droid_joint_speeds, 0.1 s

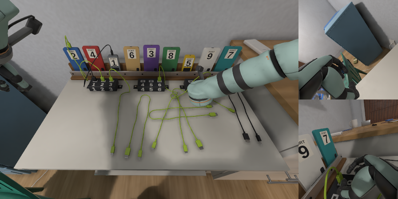R joints 126 46 -137 102 -158 93 6, 666 -281 44, 84 -7 -53, -8 -100 -1, 11, tips 17 23 90, 17 54 92, 6 38 53. L joints 156 84 -122 122 -133 140 -90, 445 325 213, 0 -1 -100, 0 -100 1, 15, tips 14 -20 90, 14 -59 92, 5 -37 62. Torso joints 119. Base. Head 0 33. Camera 241 0 433, 63 0 -77, 0 -100 0

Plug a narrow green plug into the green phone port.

[0.10, 0.00, 0.33, -0.24, 1.07, 0.34, -0.50, 0.82, 0.000, 0.000, 0.000, 0.000, 0.000, 0.000, 0.000, -0.007, 0.018, -0.01, -0.01, 0.00, -0.01, 0.00, -0.01, 0.00, 0.82, 0.000, 0.000, 0.000, 0.000, 0.000, 0.000, 0.000, 0.000, 0.000, 0.000, 0.000, 0.000, 0.00, 0.00, 0.00]
